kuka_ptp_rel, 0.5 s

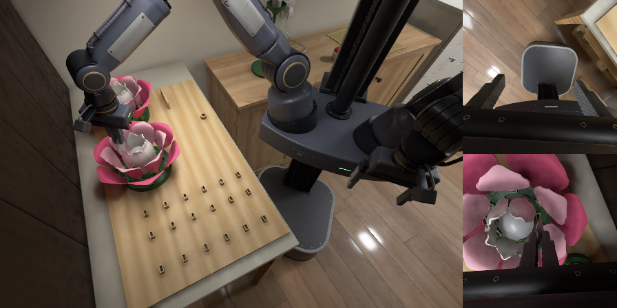R joints 47 26 6 83 -25 55 -51, 391 -580 169, 3 -9 -100, 32 -94 10, 5. L joints -32 14 -2 127 -22 51 45, 302 100 203, 0 0 -100, 0 -100 0, 100. Torso joints 571. Base. Camera 666 -121 684, -55 -22 -80, -39 92 2

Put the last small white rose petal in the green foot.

R: PTP_REL {A1 0.28, A2 0.72, A3 0.00, A4 -0.19, A5 0.32, A6 -0.16, A7 -0.27}
R: GRIP(6.0)
